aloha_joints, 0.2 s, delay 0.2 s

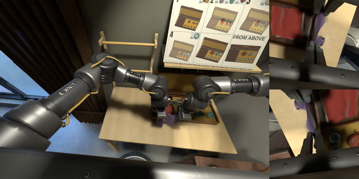R joints 85 40 -110 125 -68 -22 83, 410 -238 159, 10 7 -99, 100 -2 10, 9. L joints 82 -12 -107 89 -59 -15 97, 411 -153 160, 8 -29 -95, -100 2 -9, 3. Torso joints 888. Base. Head 5 52. Camera 125 5 758, 62 5 -78, 8 -100 0
[1.438, -0.213, -1.862, 1.557, -1.026, -0.261, 1.686, 0.02, 1.476, 0.694, -1.917, 2.187, -1.190, -0.381, 1.452, 0.08, 0.888, 0.000, 0.000, 0.000, 0.079, 0.899]

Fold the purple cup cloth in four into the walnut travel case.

[1.415, -0.178, -1.883, 1.528, -0.958, -0.295, 1.597, 0.04, 1.453, 0.666, -1.916, 2.114, -1.178, -0.413, 1.406, 0.07, 0.888, 0.000, 0.000, 0.000, 0.078, 0.898]
